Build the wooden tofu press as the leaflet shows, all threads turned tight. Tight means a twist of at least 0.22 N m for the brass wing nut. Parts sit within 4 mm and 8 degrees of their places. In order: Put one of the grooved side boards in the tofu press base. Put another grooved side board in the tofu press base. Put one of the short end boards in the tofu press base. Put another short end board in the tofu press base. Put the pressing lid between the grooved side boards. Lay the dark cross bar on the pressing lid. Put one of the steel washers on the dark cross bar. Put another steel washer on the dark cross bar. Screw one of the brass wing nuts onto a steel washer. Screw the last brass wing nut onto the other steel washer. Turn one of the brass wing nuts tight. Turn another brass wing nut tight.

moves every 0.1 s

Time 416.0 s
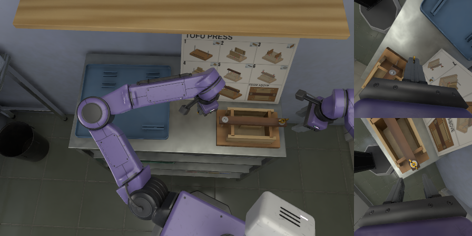C570 R602722322487599508535497594048e633661238 L524728334499600500457499590003e443679316

R476517517493492485500 L556495487500506499500
R484514510495495491500 L546502489500505499500
L536510491
R500501500500499499500 L521510494500502499500
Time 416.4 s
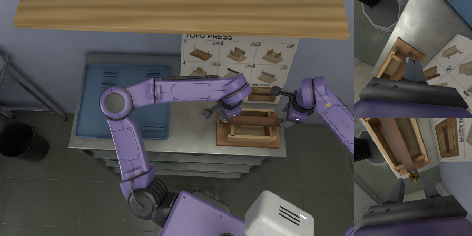C570 R596727327500600499528501596048e622660248 L541728330499600500463499593003e458676321

hold
L502501500
hold
hold
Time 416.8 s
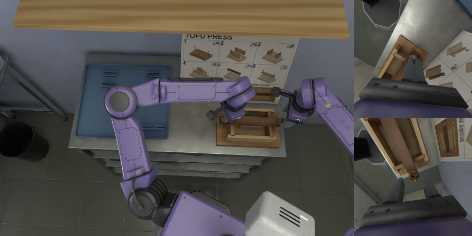C570 R596726327500600500527500596048e623660248 L543729330500600500463500593003e460676322

R500500500
hold
hold
hold
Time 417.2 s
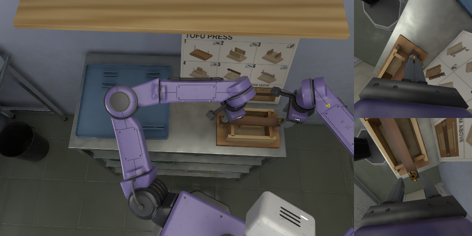C570 R596726327500600500527500596048e623660248 L543729330500600500463500593003e460676322

R500506500 L500501500
R500513500
R501519500 L501503500500499500500
R500518500 L501504500
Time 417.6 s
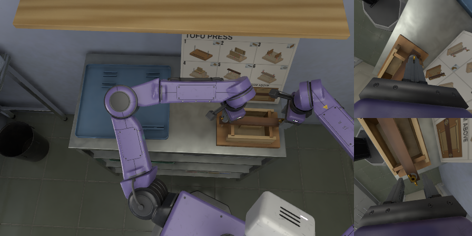C570 R596731327500600500527500596048e623661249 L544730330500600500463500593003e460676322

R500512500 L500505500
L499505499
hold
R500500500
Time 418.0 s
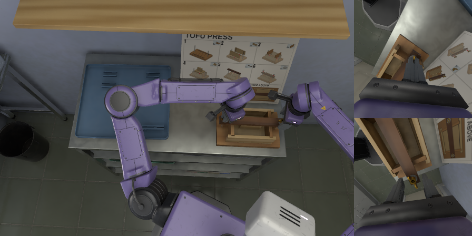C570 R596733327500600500527500596048e624663249 L544731330500600500463500593003e460677323

hold
R500500500500500500460 L500502500
R500500500500500500460
R500500500500500500461
R500500500
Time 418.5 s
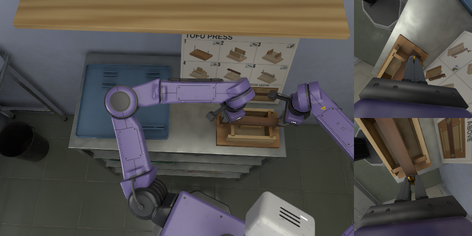C570 R596733327500600500527500596015e624663249 L544731330500600500463500593003e460677323

hold
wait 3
R500500500500516500500 L500502500500521500500
R500500500500532500500 L500502500500543500500
R500500500500543500500e495495499 L500502500500559500500
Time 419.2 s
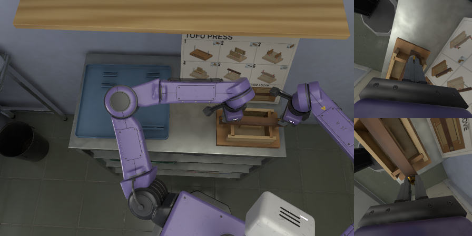C570 R596733327500600500549500587015e624662249 L544731330500600500493500600003e460676322

R500500500500545500500 L500502499500563501500
R500500500500545500500 L500502499500563501500
R500500500500545500500 L500502499500563501500
R500500500500545500500 L500502499500563501500
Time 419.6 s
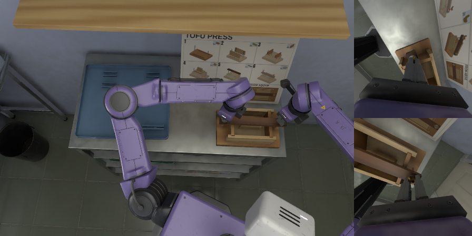C570 R596733327500600500588500547015e622661249 L544731330500600500565500576003e460675322

R500500500500546500500 L500502499500563501500
R500500500500546500500e493494499 L500502499500563501500
R500500500500545500500 L500502499500563501500
R500500500501545500500 L499502499500564501500
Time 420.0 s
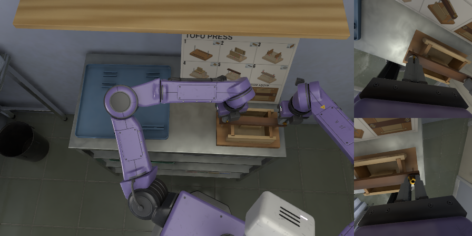C570 R596733327500600500600500499015e620659249 L544731330500600500598500519003e460674321

R500500500500545500500 L499502499500564500500
R500500500500546500500 L499502499500563500500
R500500500500546500500 L499502499500563500500
R500500500500545500500e491494499 L499502499500563500500
